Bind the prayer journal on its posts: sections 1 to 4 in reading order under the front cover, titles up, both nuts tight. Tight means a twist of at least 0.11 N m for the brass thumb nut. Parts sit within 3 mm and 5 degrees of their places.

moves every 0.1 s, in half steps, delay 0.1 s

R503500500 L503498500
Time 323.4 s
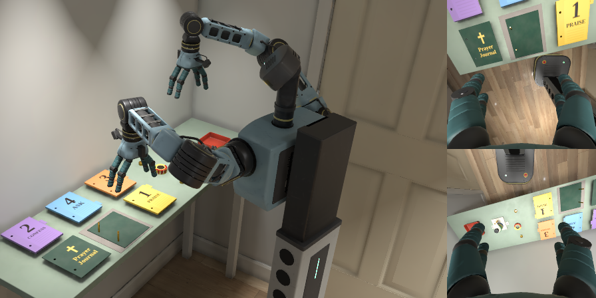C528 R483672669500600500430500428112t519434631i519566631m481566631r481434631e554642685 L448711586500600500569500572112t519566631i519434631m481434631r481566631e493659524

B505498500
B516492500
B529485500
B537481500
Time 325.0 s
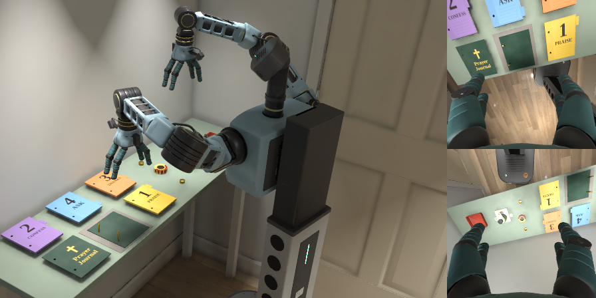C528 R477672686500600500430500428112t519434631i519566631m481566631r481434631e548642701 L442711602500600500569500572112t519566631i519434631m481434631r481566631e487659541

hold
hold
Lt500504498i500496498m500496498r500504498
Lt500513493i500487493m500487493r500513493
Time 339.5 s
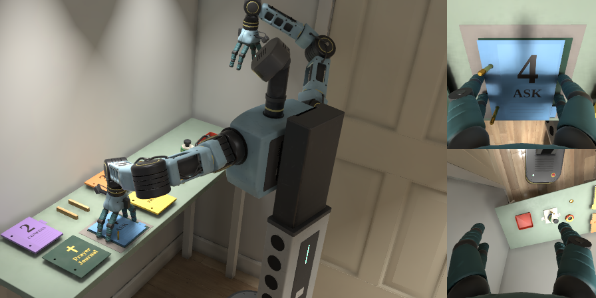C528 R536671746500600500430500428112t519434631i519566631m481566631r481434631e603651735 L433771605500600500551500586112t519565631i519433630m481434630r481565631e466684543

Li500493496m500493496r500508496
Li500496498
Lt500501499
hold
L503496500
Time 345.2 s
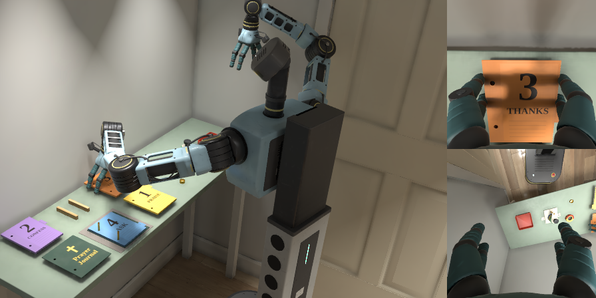C528 R536672747500600500430500428112t519434631i519566631m481566631r481434631e603651735 L410770671485598509550500587111t519563631i519436631m481435630r481565631e443713594

L508430475
L515428447
L525448412
L531474383
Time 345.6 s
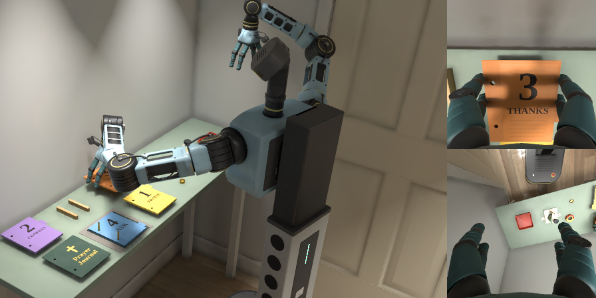C528 R536672747500600500430500428112t519434631i519566631m481566631r481434631e603651735 L410761668484598509550500587111t519563631i519436631m481435631r481565631e442710590

L536490369
L539498363
L539500363
L539500363
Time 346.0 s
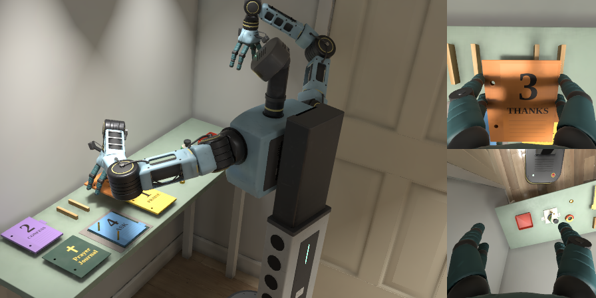C528 R536671746500600500430500428112t519434631i519566631m481566631r481434631e603651735 L415758648484598509550500587111t519563631i519436631m481435631r481565631e446704570

L539498363
L540498364
L539498366
L535504379
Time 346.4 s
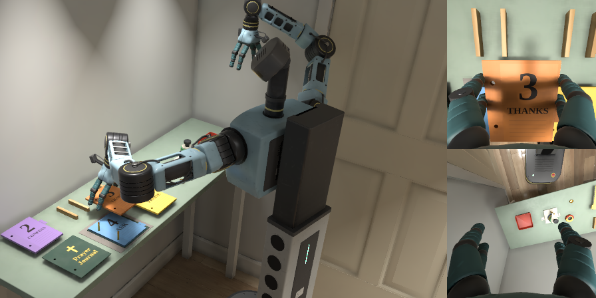C528 R536671746500600500430500428112t519434631i519566631m481566631r481434631e603651735 L421758626484598509550500587111t519563631i519436631m481435631r481565631e458692551

L528514402
L520520432e547468472
L512522462
L506518484
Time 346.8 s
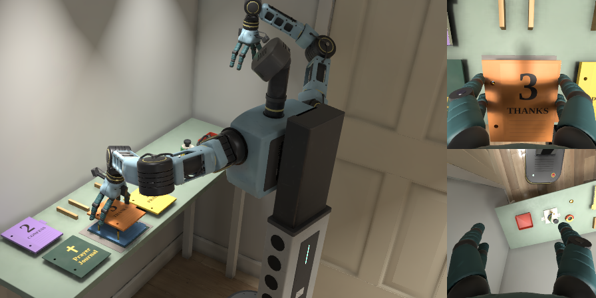C528 R536671746500600500430500428112t519434631i519566631m481566631r481434631e603651735 L426760609484598509550500587111t519563631i519436631m481435631r481565631e470680541

hold
hold
L503500500
hold
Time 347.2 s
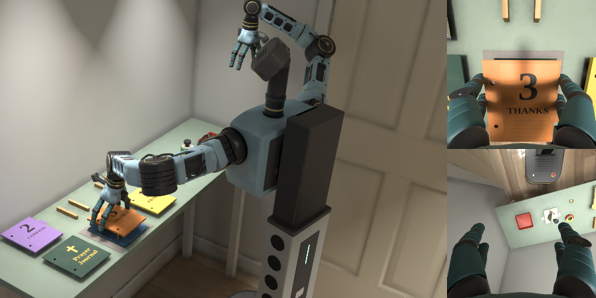C528 R535672746500600500430500428112t519434631i519566631m481566631r481434631e603651735 L427762607484598509550500587111t519563631i519436631m481435631r481565631e471680541

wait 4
L501498501
hold
hold
L503498500
hold
hold
hold
L503500500500502500500
L501502501
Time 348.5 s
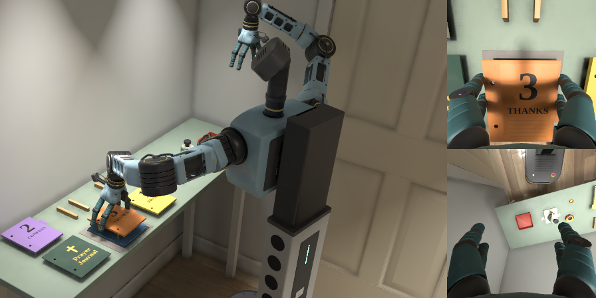C528 R536671746500600500430500428112t519434631i519566631m481566631r481434631e603651735 L427762608484598509550500587111t519563631i519436631m481435631r481565631e471680541

L501506501
L503508500
L503510500
L503512500
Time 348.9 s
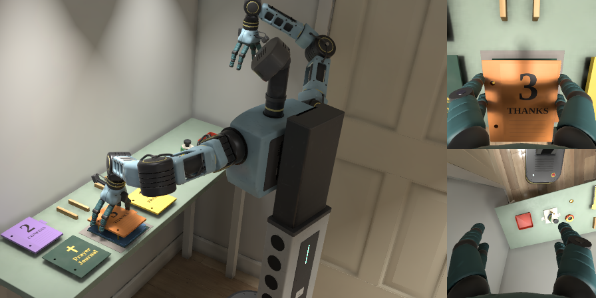C528 R535672746500600500430500428112t519434631i519566631m481566631r481434631e603651735 L427764608485598509550500586111t519563631i519436631m481435631r481565631e470681541

L501512499
L501512499
L501512499
L503514500
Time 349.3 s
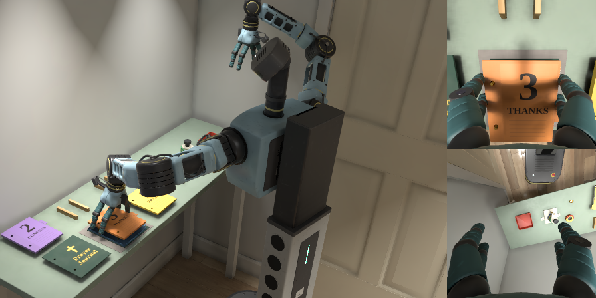C528 R535671746500600500430500428112t519434631i519566631m481566631r481434631e603651735 L427766608485598509550500586111t519563631i519436631m481435631r481565631e470681542

L503514500
L503514500
L503512500
L503510500
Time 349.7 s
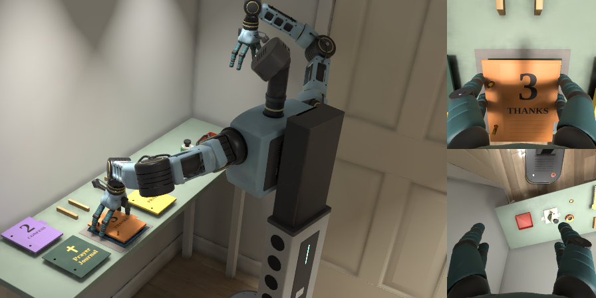C528 R535671746500600500430500428112t519434631i519566631m481566631r481434631e603651735 L427769608485598509550500586111t519563631i519436631m481435631r481565631e469682542

hold
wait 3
Lt500494502i500510503m500510503r500490503
Lt500501500i500501500m500501500r500501500
Lt500502500i500498500m500498500r500502500
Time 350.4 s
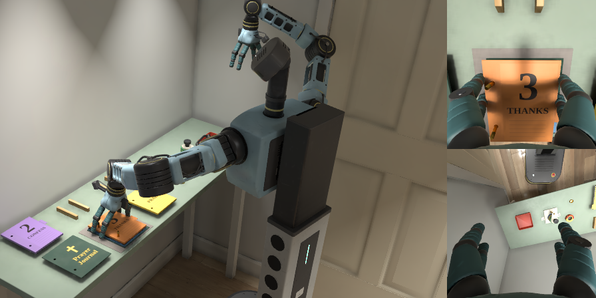C528 R536671746500600500430500428112t519434631i519566631m481566631r481434631e603651735 L427770608485598509550500586111t519564631i519436631m481435630r481565631e468682542

Lt500504499i500496499m500496499r500504499
Lt500509496i500490496m500490496r500508496
Lt500508496i500492496m500492496r500507496
Lm500495497
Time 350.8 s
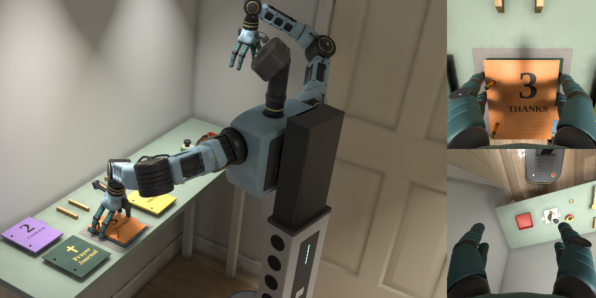C528 R536671746500600500430500428112t519434631i519566631m481566631r481434631e603651735 L427770608485598509550500586112t519569630i519431630m481430629r481570629e468682542

Lm500499499r500501499
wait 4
L501490499
L501474499
L493452496
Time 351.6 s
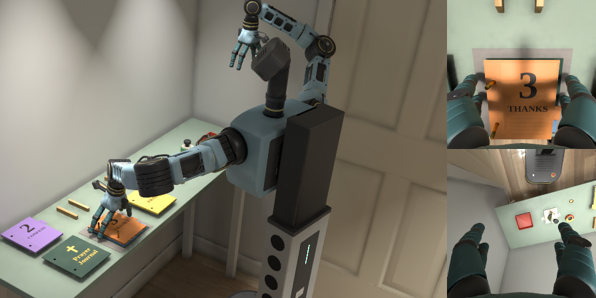C528 R536672746500600500430500428112t519434631i519566631m481566631r481434631e603651735 L427770608485598509550500586112t519574627i519426627m481426627r481574627e468682542

L480430490499500499500
L452432476498500496500
L420454461495500493500
L394480451495500490500
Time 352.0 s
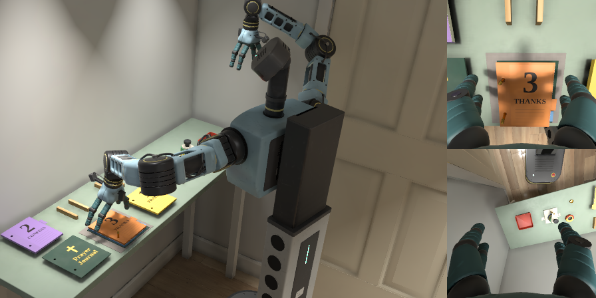C528 R536671746500600500430500428112t519434631i519566631m481566631r481434631e603651735 L424760606485599508550500586112t519574627i519426627m481426627r481574627e471680541

L381496445492500488500
L375502442492500488500
L375502442492500488500
L375502442491500489500
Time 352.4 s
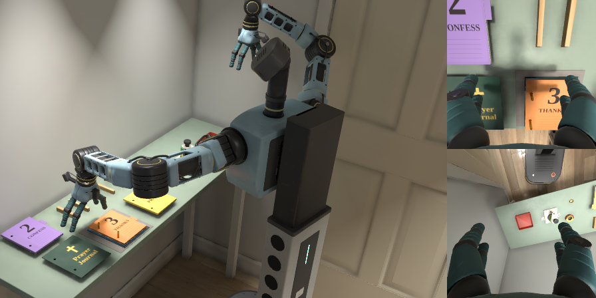C528 R535672746500600500430500428112t519434631i519566631m481566631r481434631e603651735 L405758598492600505550500586112t519574627i519426627m481426627r481574627e465685545

L378500442492500491500
L389502447493498493500
L407502454496498496500
L433504467
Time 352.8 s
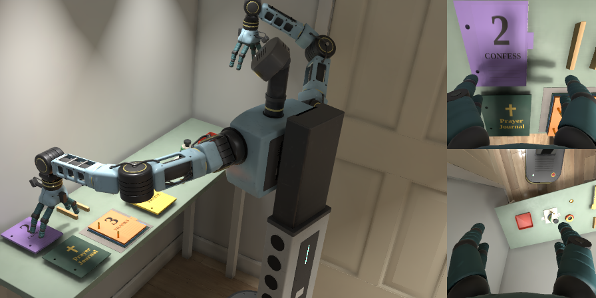C528 R535671746500600500430500428112t519434631i519566631m481566631r481434631e603651735 L385758588499600502550499586112t519574627i519426627m481426627r481574627e454695555

L456502477
L478500486
hold
L497498497
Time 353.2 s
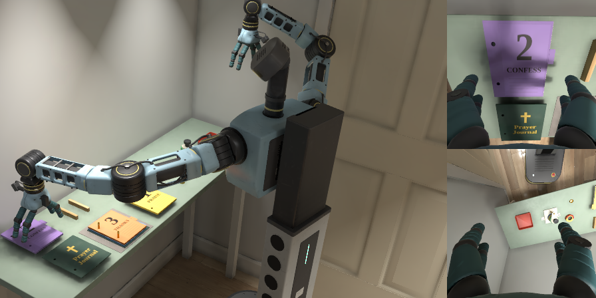C528 R535671746500600500430500428112t519434631i519566631m481566631r481434631e603651735 L376759584501600501550499587112t519574627i519426627m481426627r481574627e449700563

hold
hold
hold
L501512499
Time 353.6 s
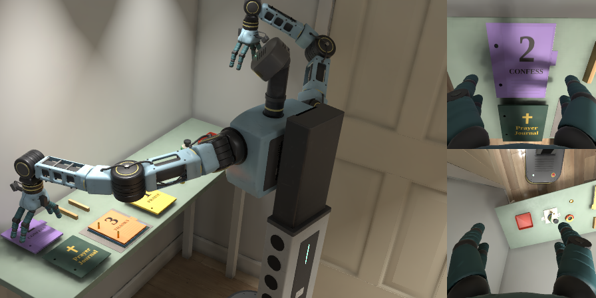C528 R535671746500600500430500428112t519434631i519566631m481566631r481434631e603651735 L375759584500600501550500587112t519574627i519426627m481426627r481574627e449700563

L501526499
L501544496
L500552497
L501548499
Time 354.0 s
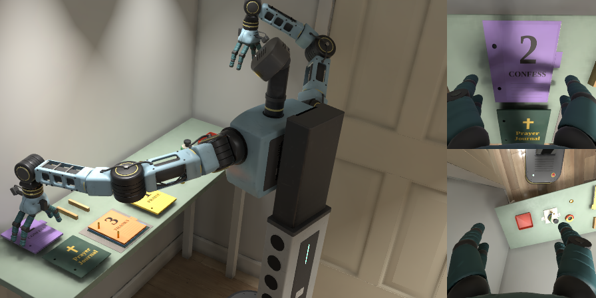C528 R535671746500600500430500428112t519434631i519566631m481566631r481434631e603651735 L375764583500600500550500587112t519574627i519426627m481426627r481574627e449701564

L503534500
L504518498
hold
L503500500
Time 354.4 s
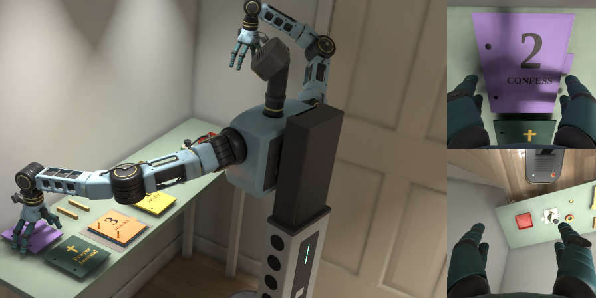C528 R535671746500600500430500428112t519434631i519566631m481566631r481434631e603651735 L375770583500600500550500587112t519574627i519426627m481426627r481574627e449703565

hold
hold
Lt500486504i500513504m500512504r500489504
hold
Lt500490503i500510504
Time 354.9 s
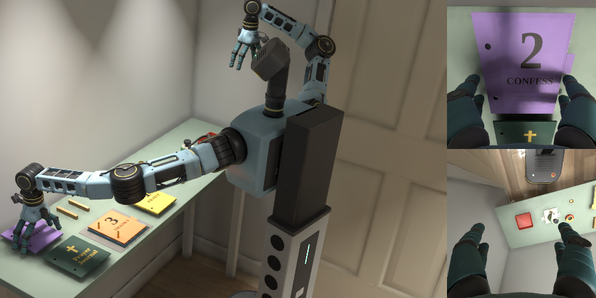C528 R535671746500600500430500428112t519434631i519566631m481566631r481434631e603651735 L375770583500600500550500587112t519567629i519432629m481431629r481569628e449703565

Li500505502m500505502r500494502
Lt500492503i500512504m500511504r500490504
Lt500487504i500519505m500518505r500483505
Lt500484504i500523505m500523505r500479505
hold
L503492500r500480504
L503478500
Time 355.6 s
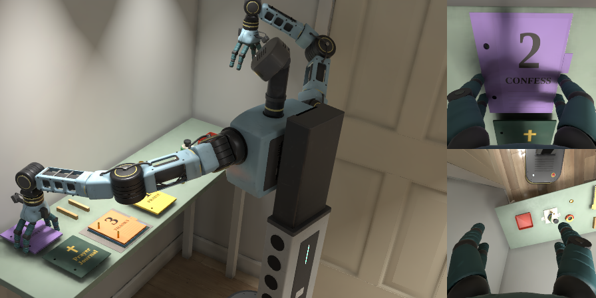C528 R536671746500600500430500428112t519434631i519566631m481566631r481434631e603651735 L375769583500600500550500587111t519563631i519436630m481436630r481563631e449703565

L511458502
L530438508
L562436515
L593454524
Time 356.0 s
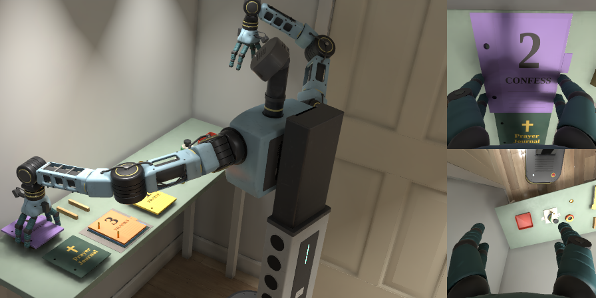C528 R535671746500600500430500428112t519434631i519566631m481566631r481434631e603651735 L377763584499600500550500587110t519563631i519436630m481436630r481563631e450701562

L618476530
L632492535
L637498536e559442443
L638500537e555452453
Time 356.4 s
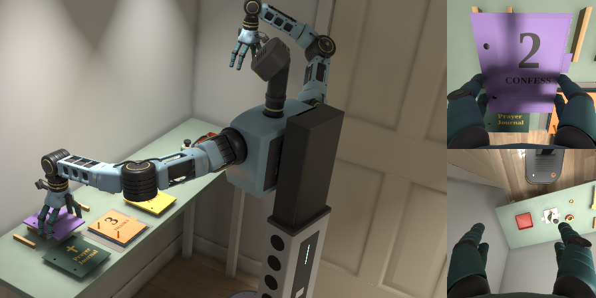C528 R535671746500600500430500428112t519434631i519566631m481566631r481434631e603651735 L394759589498600500550501587110t519563631i519436630m481436630r481563631e458690550

L637500539
L637498536
L635498537
L634498536
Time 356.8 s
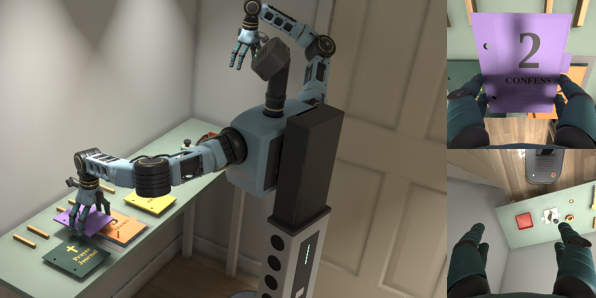C528 R535671746500600500430500428112t519434631i519566631m481566631r481434631e603651735 L416759595498600500550501587110t519563631i519436630m481436630r481563631e467682543

L621502533
L602506527
L573510520
L543514512
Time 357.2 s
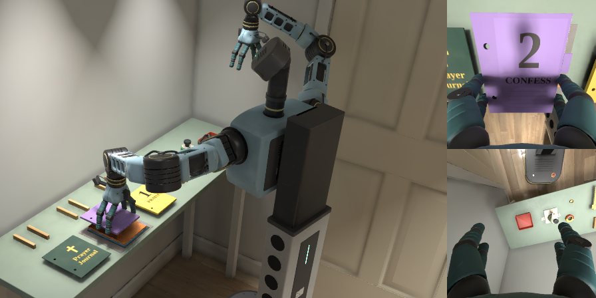C528 R536672746500600500430500428112t519434631i519566631m481566631r481434631e603651736 L435759600499600500550501587110t519563631i519436630m481436630r481563631e474677540

L522512506
hold
hold
L503500500
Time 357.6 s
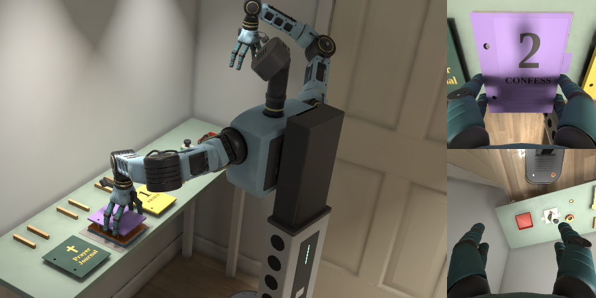C528 R535672746500600500430500428112t519434631i519566631m481566631r481434631e603651736 L438761601499600500550500587110t519563631i519436630m481436630r481563631e474676540

hold
L501500499
hold
L500500500
hold
L500504503
L501506501
